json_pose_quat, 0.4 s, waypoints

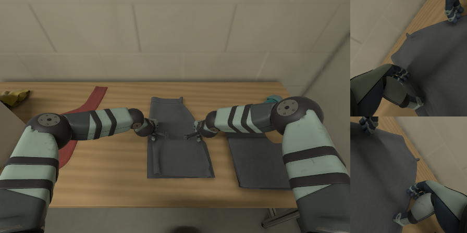R 595 -107 28, 0 -1 -100, 100 6 0, 59, tips 12 4 105, 18 75 105, 3 75 105, -11 76 102. L 599 97 34, 1 0 -100, -100 5 -1, 58, tips 12 -4 105, 18 -75 105, 3 -75 105, -11 -76 102. Base. Head 0 49. Camera 135 0 690, 66 0 -75, 0 -100 0
{"right": {"position": [0.595, -0.107, 0.028], "rotation": [0.003, 0.686, 0.728, -0.006], "gripper": 0.059, "thumb": [0.012, 0.004, 0.105], "index": [0.018, 0.075, 0.105], "middle": [0.003, 0.075, 0.105], "ring": [-0.011, 0.076, 0.102]}, "left": {"position": [0.599, 0.097, 0.034], "rotation": [0.001, -0.690, 0.724, -0.003], "gripper": 0.058, "thumb": [0.012, -0.004, 0.105], "index": [0.018, -0.075, 0.105], "middle": [0.003, -0.075, 0.105], "ring": [-0.011, -0.076, 0.102]}, "base": [0.000, 0.000, 0.000], "head": [-0.001, 0.850]}

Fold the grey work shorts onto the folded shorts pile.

{"right": {"position": [0.594, -0.107, 0.012], "rotation": [0.003, 0.686, 0.728, -0.005], "middle": [0.003, 0.074, 0.105], "ring": [-0.011, 0.075, 0.102]}, "left": {"position": [0.598, 0.097, 0.018], "rotation": [0.001, -0.690, 0.724, -0.004], "gripper": 0.059, "thumb": [0.012, -0.003, 0.105], "ring": [-0.011, -0.075, 0.102]}}
